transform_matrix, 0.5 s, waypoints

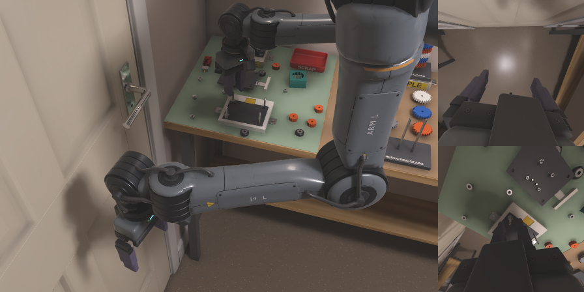R 401 -148 65, 0 0 -100, -48 -87 0, 27. L 330 380 71, 0 0 -100, 0 -100 0, 94. Base. Camera -23 729 852, 33 -61 -72, -88 -47 0
right matrix: 0.875 -0.484 0.001 0.401 -0.484 -0.875 0.001 -0.148 0.000 -0.001 -1.000 0.065; gripper: 0.027
left matrix: 1.000 0.000 0.000 0.330 0.000 -1.000 0.000 0.380 0.000 0.000 -1.000 0.071; gripper: 0.094
base: 0.000 0.000 0.000

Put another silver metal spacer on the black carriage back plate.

right matrix: 0.728 -0.685 -0.003 0.358 -0.685 -0.728 0.002 -0.198 -0.003 0.001 -1.000 0.085
left matrix: 1.000 0.000 0.000 0.330 0.000 -1.000 0.000 0.380 0.000 0.000 -1.000 0.070
